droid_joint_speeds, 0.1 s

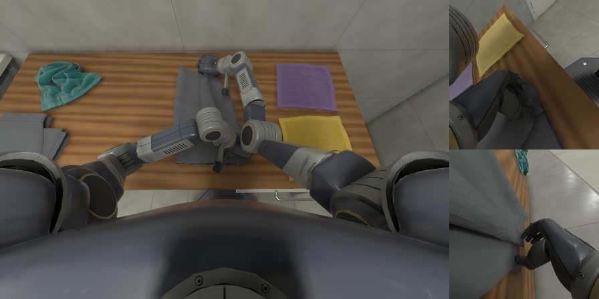R joints -26 53 30 34 30 -46 -104, 704 77 828, 56 12 -82, 16 96 25, 41, tips 15 19 124, 21 76 125, 4 75 125, -13 76 122, -28 78 109. L joints 28 36 -89 111 45 -81 -15, 278 -40 828, 0 17 -99, 0 99 17, 42, tips 15 -18 124, 21 -76 125, 4 -75 125, -13 -76 121, -28 -78 109. Torso joints 570. Base. Head 0 69. Camera 90 0 1405, 36 0 -93, 0 -100 0

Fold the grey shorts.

[0.04, 0.32, -0.23, -0.32, -0.46, -0.15, 0.39, 0.56, 0.000, 0.000, 0.000, 0.000, 0.000, 0.000, 0.000, 0.000, 0.000, 0.000, 0.000, 0.000, 0.000, 0.000, 0.000, 0.00, 0.00, 0.00, 0.00, 0.00, 0.00, 0.00, 0.56, 0.000, 0.000, 0.000, 0.000, 0.000, 0.000, 0.000, 0.000, 0.000, 0.000, 0.000, 0.000, 0.000, 0.000, 0.000, 0.000, 0.000, 0.000, 0.00, 0.00, 0.00]
